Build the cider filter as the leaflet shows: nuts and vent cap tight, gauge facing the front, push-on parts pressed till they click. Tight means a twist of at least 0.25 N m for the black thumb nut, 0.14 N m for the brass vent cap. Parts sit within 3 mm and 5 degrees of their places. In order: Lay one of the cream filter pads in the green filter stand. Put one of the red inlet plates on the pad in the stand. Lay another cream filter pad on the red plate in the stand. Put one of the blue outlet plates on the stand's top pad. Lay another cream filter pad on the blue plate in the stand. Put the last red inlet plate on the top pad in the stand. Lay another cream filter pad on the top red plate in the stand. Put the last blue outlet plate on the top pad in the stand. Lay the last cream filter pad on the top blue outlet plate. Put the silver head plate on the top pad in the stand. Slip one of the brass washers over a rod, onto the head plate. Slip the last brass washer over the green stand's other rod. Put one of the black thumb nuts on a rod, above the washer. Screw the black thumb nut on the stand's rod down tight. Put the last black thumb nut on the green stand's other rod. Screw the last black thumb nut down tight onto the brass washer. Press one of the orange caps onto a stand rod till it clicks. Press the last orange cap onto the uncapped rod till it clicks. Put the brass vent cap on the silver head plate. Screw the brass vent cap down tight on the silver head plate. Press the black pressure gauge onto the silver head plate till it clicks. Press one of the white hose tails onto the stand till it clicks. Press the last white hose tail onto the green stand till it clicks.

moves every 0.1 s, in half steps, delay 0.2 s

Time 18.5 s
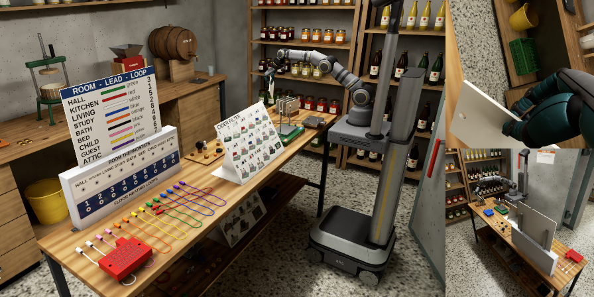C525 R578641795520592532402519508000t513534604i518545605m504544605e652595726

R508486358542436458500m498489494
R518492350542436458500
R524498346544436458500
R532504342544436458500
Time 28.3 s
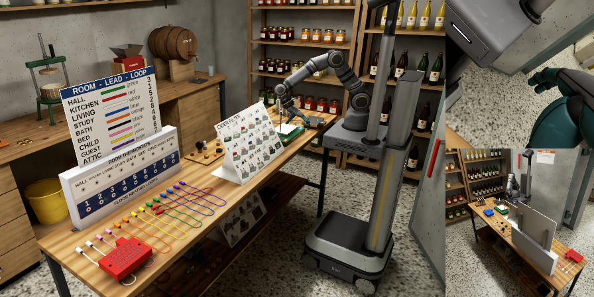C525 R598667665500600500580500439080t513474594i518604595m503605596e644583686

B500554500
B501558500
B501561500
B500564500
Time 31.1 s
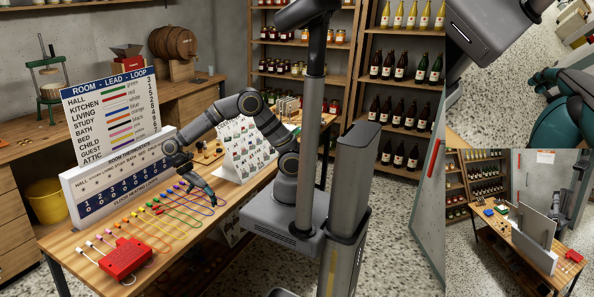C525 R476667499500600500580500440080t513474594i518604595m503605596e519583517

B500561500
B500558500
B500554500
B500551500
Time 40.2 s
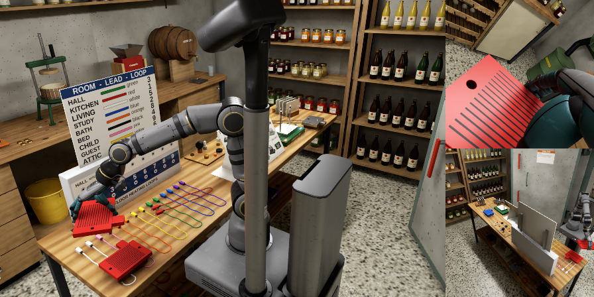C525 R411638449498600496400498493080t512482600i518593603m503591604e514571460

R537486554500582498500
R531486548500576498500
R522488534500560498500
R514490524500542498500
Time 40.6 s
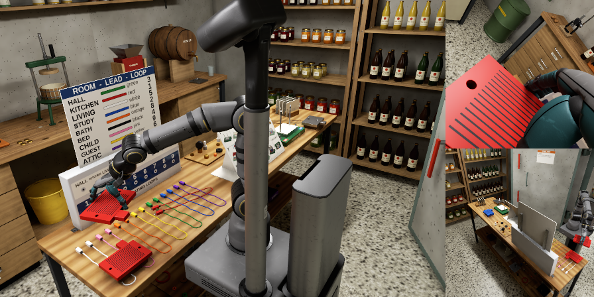C525 R418636458498600496409499541080t512482600i518593603m503591604e520571460

hold
R504498508
R502500504502502500500
hold
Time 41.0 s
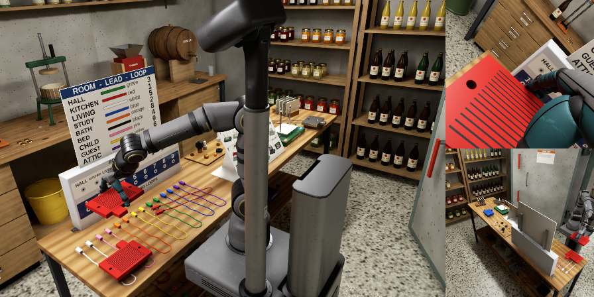C525 R420634462497600497421500561080t512482600i518593603m503591604e520571460

hold
hold
hold
hold
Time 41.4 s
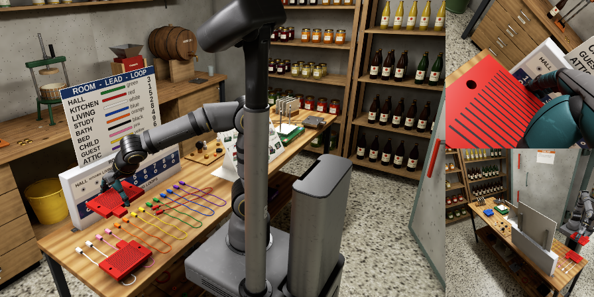C525 R420635462497600498421499561080t512482600i518593603m503591604e520571460

hold
B500497500
B500492500
B500487500
B500483500
B500479500
B500474500
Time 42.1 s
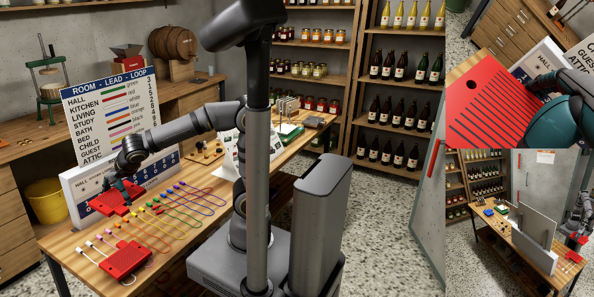C525 R422635464497600498421499561080t512482600i518593603m503591604e522571462

B500470499
B500465499
B500462500
B500458500
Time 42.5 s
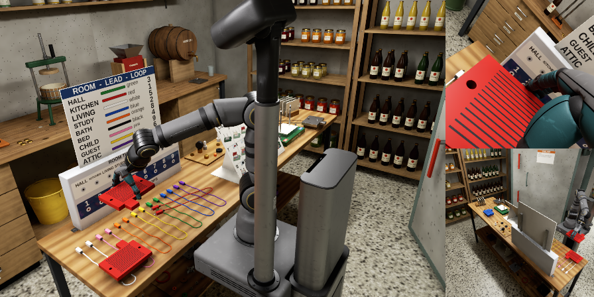C525 R429635474497600498421499561080t512482600i518593603m503591604e530571473

B500454500
B500450499
B500446499
B500443499
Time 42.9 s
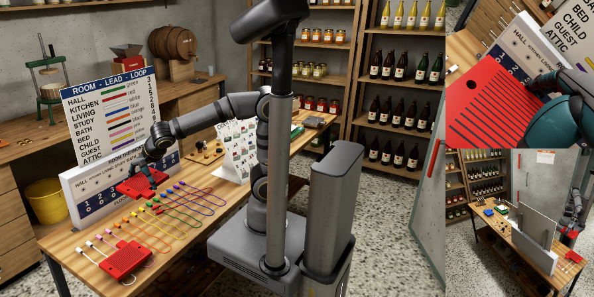C525 R439635488497600498421499561080t512482600i518593603m503591604e540571487

B500440500
B500438500
B500435500
B500432499
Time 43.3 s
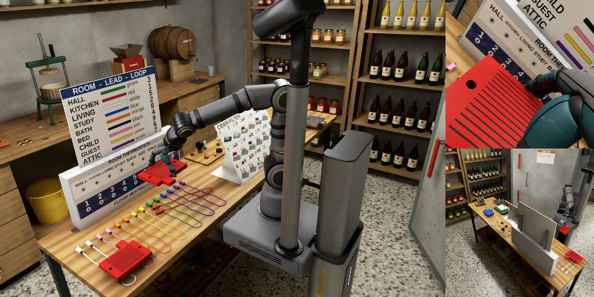C525 R453635507497600498421499562080t512482600i518593603m503591604e555571506

B500429499
B500427499
B500425500
B500423500
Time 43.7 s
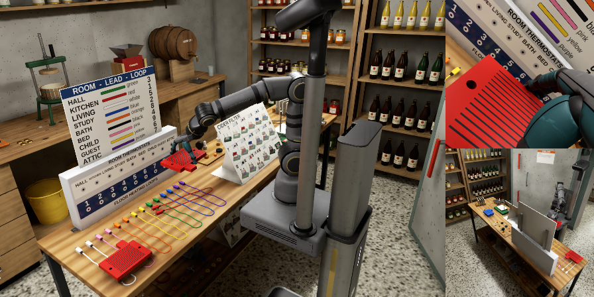C525 R469635529497600498421499562080t512482600i518593603m503591604e571571529

B500422499
B500421499
B500420499
B500418499
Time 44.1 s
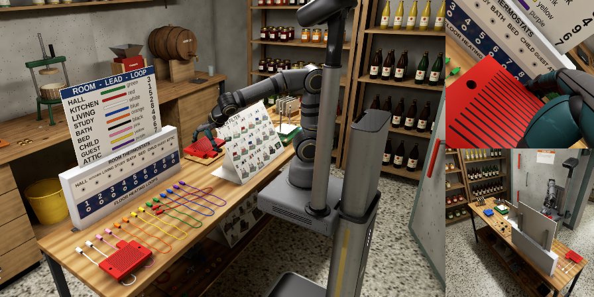C525 R488635555497600498421499562080t512482600i518593603m503591604e590571554

B500418499
B500418500
B500418500
R500498502 B500418499
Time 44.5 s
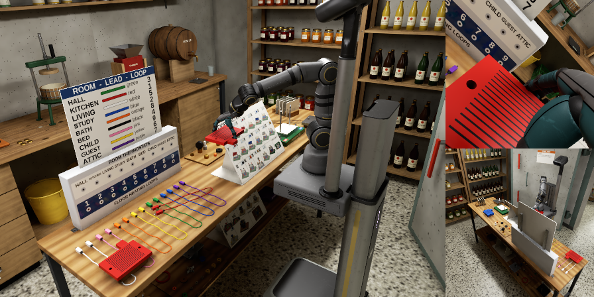C525 R507635581497600498422499562080t512482600i518593603m503591604e610571581

B500419499
B500419499
B500420499
B500421499
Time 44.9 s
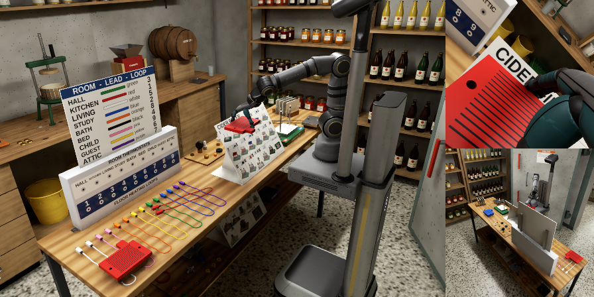C525 R527635608497600498422499562080t512482600i518593603m503591604e629571607

B500423500
B500425500
B500427499
B500429499
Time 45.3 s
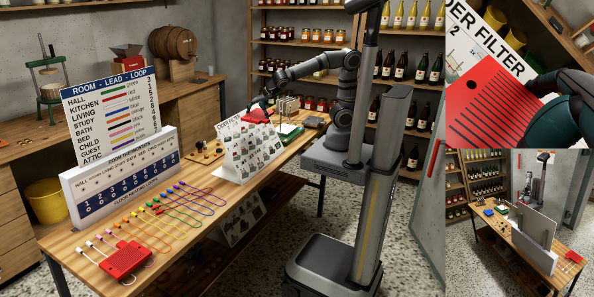C525 R546634633497600498422499562080t512482600i518593603m503591604e648571632

B500431499
B500433500
B500436500
B500439499
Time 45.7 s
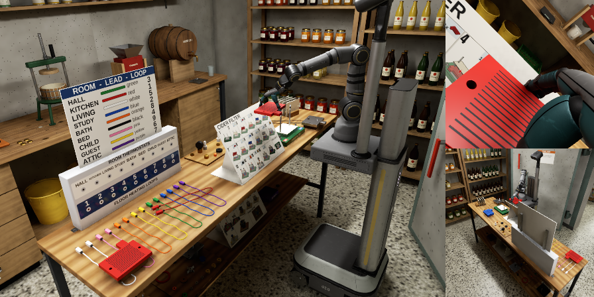C525 R563634656497600498422499562080t512482600i518593603m503591604e665571655

B500443499
B500446499
B500449500
B500452500
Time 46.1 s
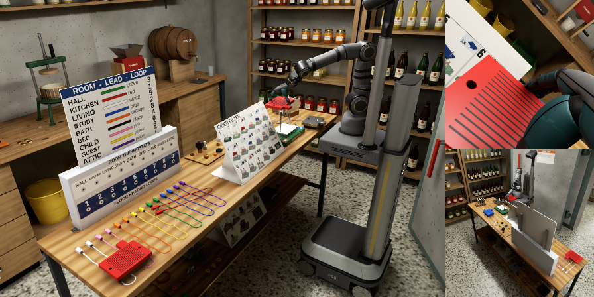C525 R578634676497600498422499563080t512482600i518593603m503591604e679571674

B500457500
B500461499
B500465499
B500468500
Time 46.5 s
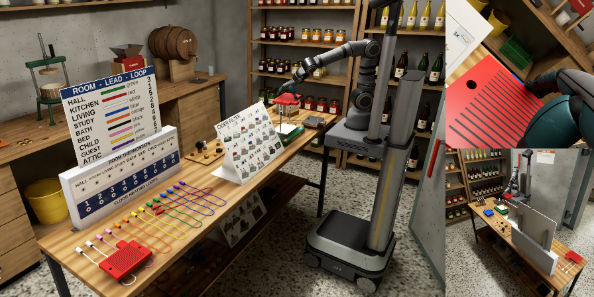C525 R589634691497600498422499563080t512482600i518593603m503591604e690571688

B500473500
B500477500
B500482500
B500486500
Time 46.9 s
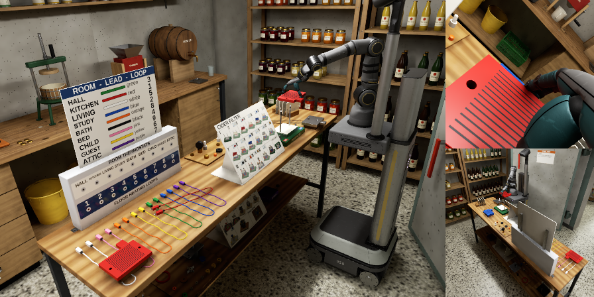C525 R597634701497600498422499563080t512482600i518593603m503591604e697571697

B500490500
hold
hold
hold
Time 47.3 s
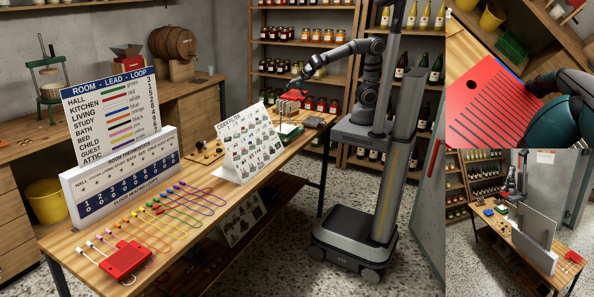C525 R600634705497600498422499563080t512482600i518593603m503591604e700571701

hold
hold
R494510506
R486524512498498502500
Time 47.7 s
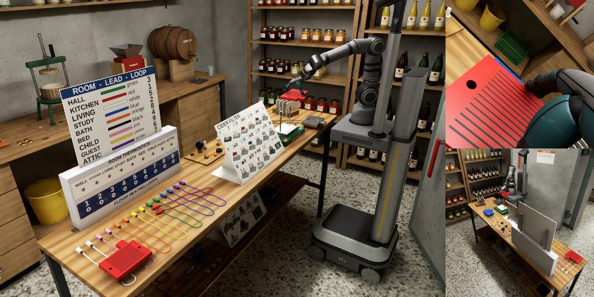C525 R600635705497600498422499563080t512482600i518593603m503591604e700571701

R470544522496498504500
R458560530494496506500
R454568530494496506500
R460566526494496506500
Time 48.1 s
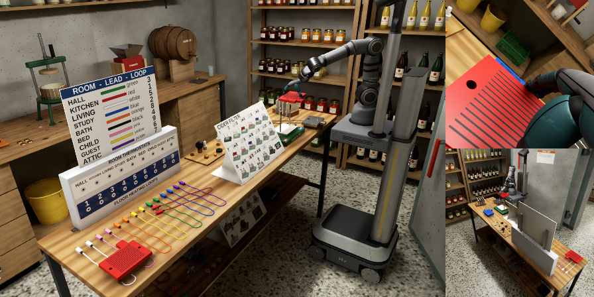C525 R595641708496600496422499562080t512482600i518593603m503591604e695571701

R474552518
R488534510
R496516504
hold
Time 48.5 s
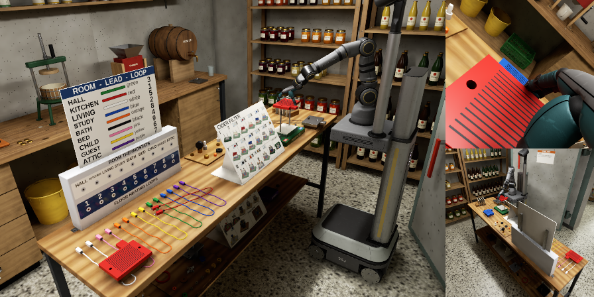C525 R590651711493600493421499561080t512482600i518593603m503591604e687572702

hold
hold
R502502502500498500500
R502504502
R502510502
